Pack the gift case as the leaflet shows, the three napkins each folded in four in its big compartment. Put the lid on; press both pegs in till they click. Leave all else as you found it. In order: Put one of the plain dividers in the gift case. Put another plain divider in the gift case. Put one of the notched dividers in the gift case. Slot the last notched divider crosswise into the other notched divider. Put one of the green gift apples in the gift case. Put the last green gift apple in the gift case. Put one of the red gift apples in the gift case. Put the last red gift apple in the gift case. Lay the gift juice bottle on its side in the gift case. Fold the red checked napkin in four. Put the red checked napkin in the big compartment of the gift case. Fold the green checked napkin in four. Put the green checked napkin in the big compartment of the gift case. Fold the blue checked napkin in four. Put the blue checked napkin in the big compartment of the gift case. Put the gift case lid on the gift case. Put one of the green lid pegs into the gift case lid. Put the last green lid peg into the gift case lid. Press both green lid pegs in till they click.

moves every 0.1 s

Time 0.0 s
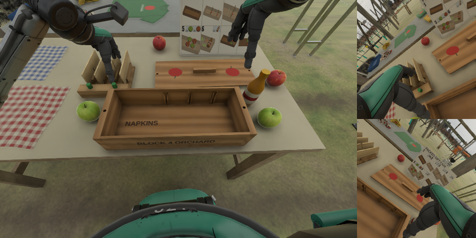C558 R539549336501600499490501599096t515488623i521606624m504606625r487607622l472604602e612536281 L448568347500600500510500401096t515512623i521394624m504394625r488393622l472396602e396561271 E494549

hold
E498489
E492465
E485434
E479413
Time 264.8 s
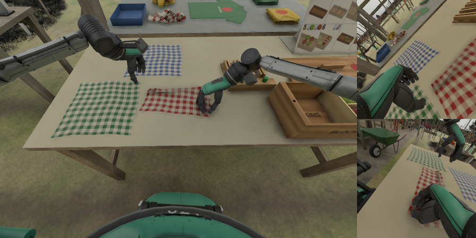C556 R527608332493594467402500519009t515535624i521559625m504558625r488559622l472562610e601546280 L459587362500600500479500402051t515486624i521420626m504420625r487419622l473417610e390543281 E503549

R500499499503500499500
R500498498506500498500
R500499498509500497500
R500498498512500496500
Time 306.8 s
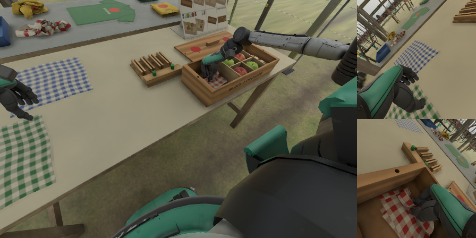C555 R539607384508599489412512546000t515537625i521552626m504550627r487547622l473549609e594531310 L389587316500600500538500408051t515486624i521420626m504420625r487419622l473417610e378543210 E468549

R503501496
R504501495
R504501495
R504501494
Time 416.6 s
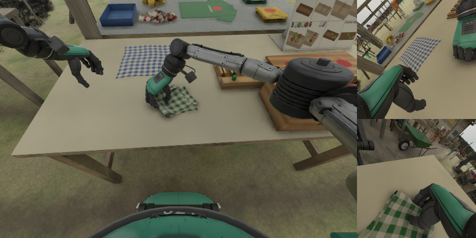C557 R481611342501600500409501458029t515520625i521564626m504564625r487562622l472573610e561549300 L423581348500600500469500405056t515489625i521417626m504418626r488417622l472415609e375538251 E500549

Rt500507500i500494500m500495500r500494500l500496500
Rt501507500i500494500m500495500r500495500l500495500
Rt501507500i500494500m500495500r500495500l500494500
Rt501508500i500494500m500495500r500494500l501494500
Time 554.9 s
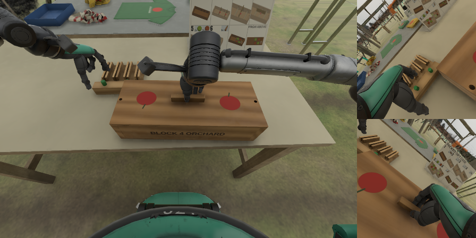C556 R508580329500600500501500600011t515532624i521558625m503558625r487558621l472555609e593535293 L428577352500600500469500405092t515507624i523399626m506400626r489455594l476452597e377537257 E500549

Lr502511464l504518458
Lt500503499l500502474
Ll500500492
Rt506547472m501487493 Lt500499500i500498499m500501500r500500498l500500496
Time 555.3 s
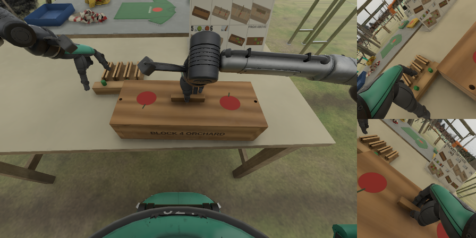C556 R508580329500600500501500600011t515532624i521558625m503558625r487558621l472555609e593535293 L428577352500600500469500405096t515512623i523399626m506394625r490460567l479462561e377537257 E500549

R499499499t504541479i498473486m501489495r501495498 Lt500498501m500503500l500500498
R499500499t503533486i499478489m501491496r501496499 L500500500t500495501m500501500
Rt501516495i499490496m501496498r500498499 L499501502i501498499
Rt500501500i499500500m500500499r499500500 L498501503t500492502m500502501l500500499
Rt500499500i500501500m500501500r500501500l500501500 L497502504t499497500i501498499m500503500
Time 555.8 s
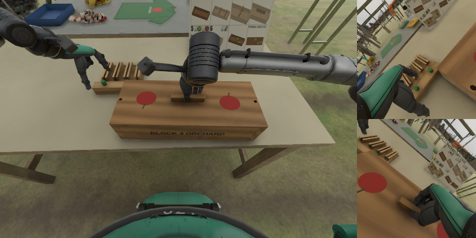C556 R508580329500600500501500600014t514530625i520559625m503559625r486559621l472555609e593535294 L428578353500600500469500405092t515506624i523402627m506396626r490460566l479461560e377538257 E500549

L497502504t500497500i500499499m500504500
Rt500500499i500500499m500501500r500501500l500503500 L497502504t500498499i500498498m500504499
Rt500498500i500502500m500502500r500503500l500503500 L497502505t500497500i500498499m500504500
Rt501493500i500508500m500509500r500509500l500511500 L497502505t500496500i500503498m500505500
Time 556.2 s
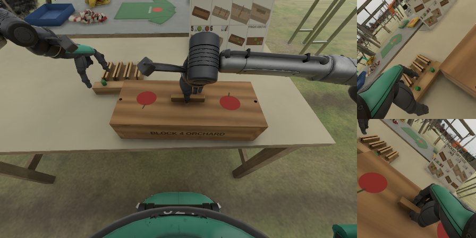C556 R508580329500600500501500600018t514529624i520561625m503561625r487561621l472558609e593535294 L427578355500600500469500405083t515502624i523405627m506401625r490460566l478461559e378538258 E500549

Rt501499500i501505500m500504500r501504500l500508500 L497503505500501500500t500496500m500505500
Rt500496500i500507500m500507500r501507500l500509500 L497503505t500495500i500491498m500505500
R501499500t500501500i500501500m501501500r500501500 L496504506t500496500i501488499m500505500
R501496500t500495500i500506500m501506500r500506500l501509500 L496504507500501500500t500496500m500505500
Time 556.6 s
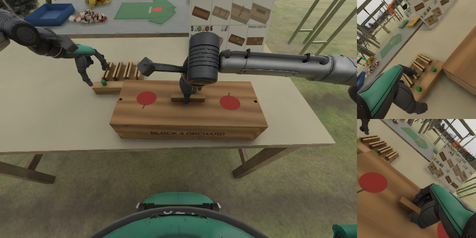C556 R508580329500600500501500600029t515524624i521568625m504569625r487569621l472569609e593535294 L425580357500600500468500405079t515496624i524398625m506408625r490460566l478461559e379539259 E500549

R500492500t501500500i500501500m500501500r500501500l501503500 L496505507t500496500m500505500
R500488500t500495500i500505500m500505500r500506500l500506500 L496505508500502500500t500496500m500505500
R502484500t500499500i500501500m500501500r500501500l500501500 L496506508t500499500i500501500m500501500
R508482501t500496500i500504500m500504500r500504500l500504500 L497506507t500495500i500504501m500502500r500500499
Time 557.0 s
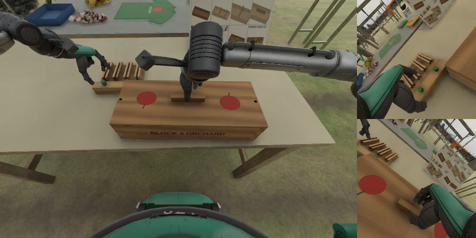C556 R508576329500600500501500600037t515521624i521572625m504573625r487573621l472575610e593534294 L424582360500600500466500406072t515492624i524397625m506413625r490460566l478461559e380540261 E500549

R516483503t500499500i500501500m500501500r500501500l500501500 L497505506500501500500t500498500i500503500m500503500r499500500
R527486505t500497500i500503500m500503500r500503500l500503500 L498504505t500496500i500507500m500505500
R538488508t500499500i500501500m500501500r500501500l500501500 L498504505t499496500i500511500m500505500r500500501
R546490510t500497500i500503500m500503500r500503500l500503500e536493471 L498504504i500511500m500505500
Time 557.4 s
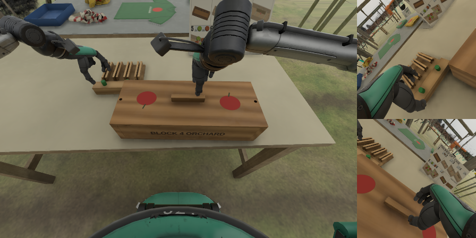C556 R518570331500600500501500600041t515519624i521575626m504575625r487576621l472578610e601532288 L423584362500600500465500406061t515488624i524406626m506418625r490460566l478461559e381542263 E500549

R550491511t500499500i500501500m500501500r500501500l500501500 L498504503t500497500i500511500m500505500
R551491511t500497500i500502500m500502500r500502500l500502500 L498504503t500497500i500511500
R551492510t500499500m500501500r500501500l500501500 L499504503t500499500i500499500
R551493511t500498500i500502500m500502500r500502500l500502500 L499504503t500492499i499500500m500505499r500499498l501500499
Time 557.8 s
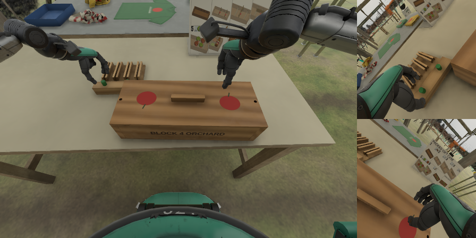C556 R538567335500600500501500600046t515517624i521577626m504577625r487577621l472580610e615530274 L422586364500600500465500406050t515485624i524418626m506422625r490460566l478461559e381542264 E500549

R552494510t500499500i500501500m500501500r500501500l500501500 L499504502t500499500i500504500m500501500r500499500l501500500
R552496510t500498500i500501500m500501500r500502500l500501500 L498503501t500499500i500504499
R552497509t500499500r500501500 L499502501i500504499m500499500r500500501l500500501
R552498509t500499500i500501500m500501500r500501500l500501500 L499502500t500498500i500501500m500501500
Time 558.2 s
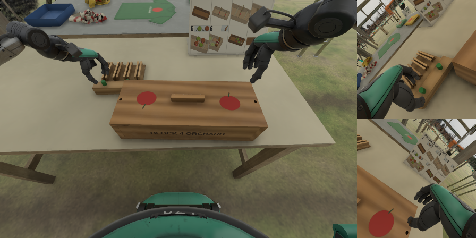C556 R558565339500600500501500600048t515515624i521578625m504579625r487579621l472581610e623529260 L422587365500600500465500406045t515482624i524421625m506424625r490459566l479461559e381543264 E500549

R553499509 L500503500t501493499i500503500m500504499r500500498l500500499
R553499509t500499500i500501500m500501500r500501500l500501500 Lt500501500m500501500r500501500l500499500
R553500509 L500502500t500502500i500503500l500500501
R553499509t500498500i500501500m500501500r500501500l500501500 L500502500r500500501l500500501
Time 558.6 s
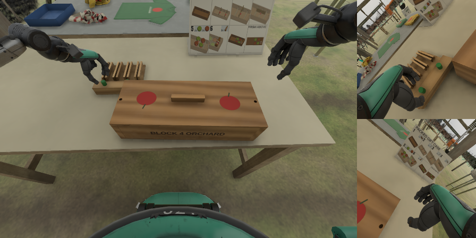C556 R580565342500600500501500600050t515515624i521579625m504580625r487580621l472582610e627528248 L422588365500600500465500406041t515481624i524424625m506426625r490460566l479461560e381543264 E500549

R552500509500500499500i500501500 L500503500
R548499508
R542500507 L500501500
R532500506 L500501500
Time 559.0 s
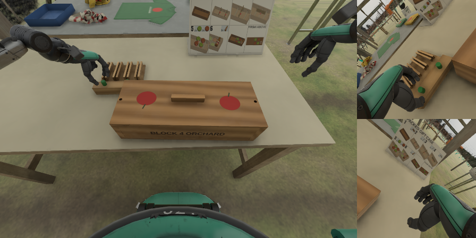C556 R599565346500600500501500600052t515513624i521580625m504580625r487580621l472582610e628528243 L422589365500600500465500406042t515482624i524425625m506425625r490460566l479461560e382543264 E500549

R522500504
R511499502
hold
hold
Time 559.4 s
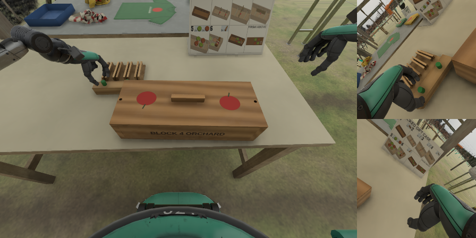C556 R605565347500600500501500600052t515513624i521580625m504580625r487580621l472582610e628528242 L422590365500600500465500406042t515482624i524425625m506425625r490460566l479461560e382544264 E500549

L500500500t500499500m500501500
L500502500t500497500i500501500l500500499
L500504500t501492499i500504499m500504499r500500498l500500498
L499506499t500497500i500504500m500503500r499500500l501500500
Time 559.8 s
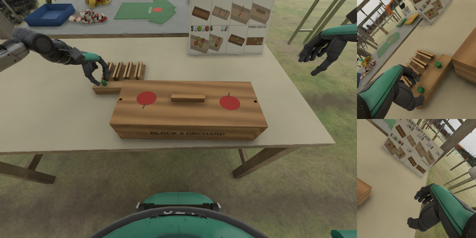C556 R605565347500600500501500600052t515513624i521580625m504580625r487580621l472582610e628528242 L422591365500600500465500406034t516477624i524427625m506428625r490460565l478461559e382544264 E500549

L499507499t500497500i500501500r499500500l501500500
L499508499t499501501i500500501r500500501l500500501
L500507499501500500500t500499500m500501500
L500506500t500492498i500504499m500504499r500500498l500500499
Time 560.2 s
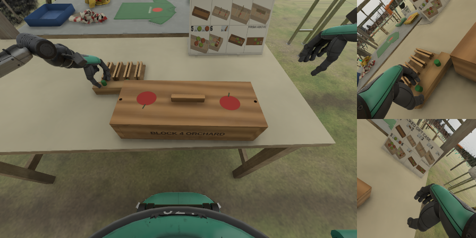C556 R605565347500600500501500600052t515513624i521580625m504580625r487580621l472582610e628528242 L421594365500600500465500406032t515476624i524428626m506429625r490460566l478461560e382544264 E500549

L500505500t500501500i500501500m500500501r500499500l501500500
L500504500m500499501r500500501
Lr500500501l500500501
L500501500
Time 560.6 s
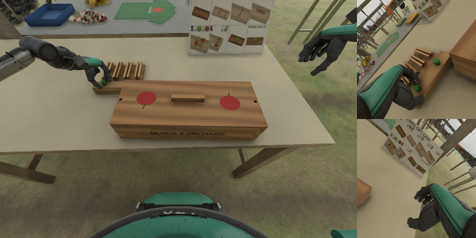C556 R605565347500600500501500600052t515513624i521580625m504580625r487580621l472582610e628528242 L421595365500600501465501406033t515477624i524429626m506429626r490460566l479461560e382545263 E500549

hold
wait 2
Lt500495500i500506500m500506500
hold
Lt500495500i500506500m500506500
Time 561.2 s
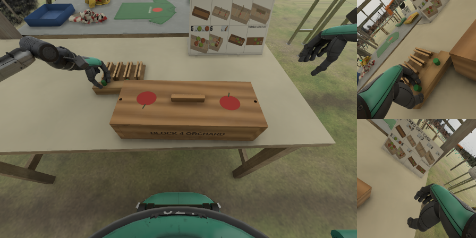C556 R605565347500600500501500600052t515513624i521580625m504580625r487580621l472582610e628528242 L421595365500600501465501406024t515473624i524434626m506435626r490460566l478461560e382545263 E500549

Lt500496500i500506500m500506500
Lt500496500i500506500m500506500
Lt500496500i500506499m500503499
Lt500496500i500506500m500500499
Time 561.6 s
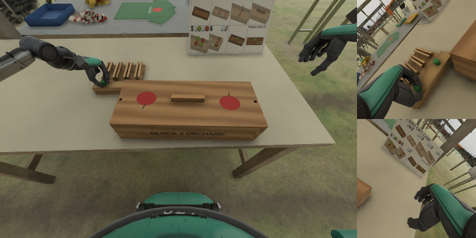C556 R605565347500600500501500600052t515513624i521580625m504580625r487580621l472582610e628528242 L421595365500600501465501406014t515468624i524441625m506439626r490460566l478461560e382545263 E500549

Lt500496500i500505500
Lt499500500i500501500m500501500
Lt501488496i498506497m500508497r500500498l501500499
Lt503478491i497511495m499513494r500500497l501500497
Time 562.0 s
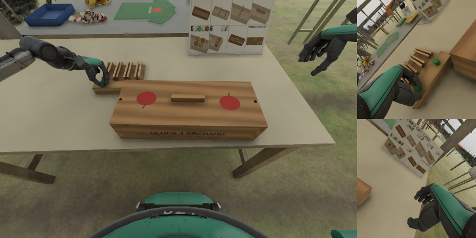C556 R605565347500600500501500600052t515513624i521580625m504580625r487580621l472582610e628528242 L421595365500600501465501406010t515466624i523443625m506439625r490460565l479461559e382545263 E500549

Lt503477491i498511495r500500497
Lt503478491i498512495m500513494r500500497l501500497
Lt502478491r500500497
Lm500514494r500500497l501500498
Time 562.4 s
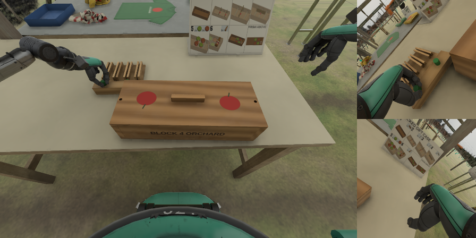C556 R605565347500600500501500600052t515513624i521580625m504580625r487580621l472582610e628528242 L421595365500600501465501406008t515465623i524444625m507439625r490460561l479461556e382545263 E500549

Lt502477491r500500497l500500498
Lt503476490l500500498
Lr500499497l500500498
Lm499515493l500499498
